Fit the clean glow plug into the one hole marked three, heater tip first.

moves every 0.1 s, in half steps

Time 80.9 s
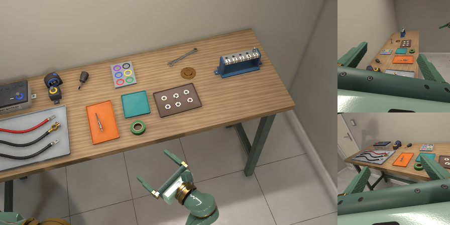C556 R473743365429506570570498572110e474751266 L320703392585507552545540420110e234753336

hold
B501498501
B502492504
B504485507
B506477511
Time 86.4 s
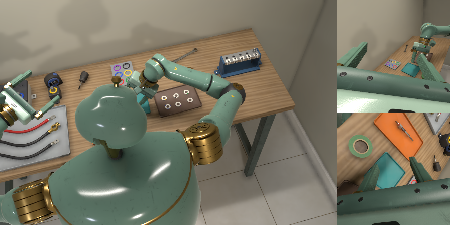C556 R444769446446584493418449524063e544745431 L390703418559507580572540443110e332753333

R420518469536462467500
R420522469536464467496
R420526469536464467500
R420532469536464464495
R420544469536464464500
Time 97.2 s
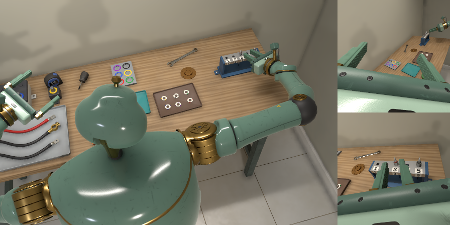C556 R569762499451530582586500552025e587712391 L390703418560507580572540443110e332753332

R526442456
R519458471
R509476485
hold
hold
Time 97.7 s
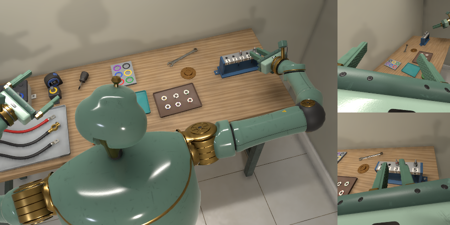C556 R573753493451530581585500552025e589707382 L390703418559507580572540443110e332753333

hold
hold
hold
hold
hold
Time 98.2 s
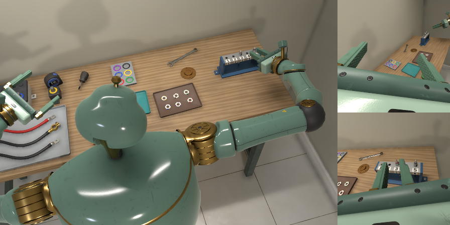C556 R573753493450530581585500552025e589707383 L390703418559507580572540443110e332753333

hold
hold
hold
hold
hold
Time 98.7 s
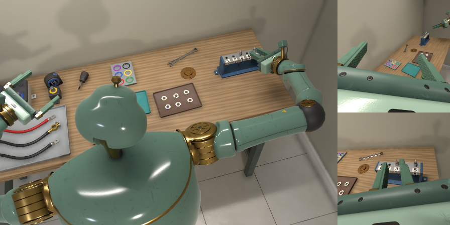C556 R573753493450530581585500552025e589707383 L390703418559507580572540443110e332753333

done
